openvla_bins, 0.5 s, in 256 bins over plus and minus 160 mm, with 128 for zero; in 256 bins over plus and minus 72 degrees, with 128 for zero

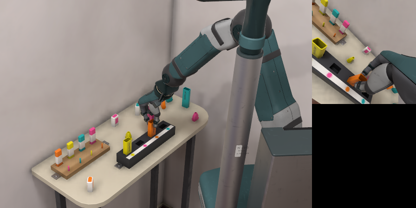R -14 62 1691, 12 85 52, -75 -27 61, 5, tips 16 32 125, 16 60 126, 6 44 69. Base. Camera 1083, 3 -83 -56

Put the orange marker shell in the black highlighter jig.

128 131 130 128 128 128 0 127 124 128 127 132 129 128 128 128 128 128 128
